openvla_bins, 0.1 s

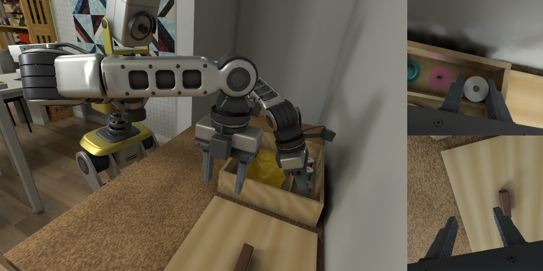R 39 91 437, -5 89 45, 89 24 -38, 55. L 268 141 573, 38 90 21, -45 38 -81, 30. Base. Camera 1241, 5 -89 -44

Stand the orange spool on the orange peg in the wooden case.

128 128 128 128 128 128 127 127 130 129 128 128 128 57 128 128 128
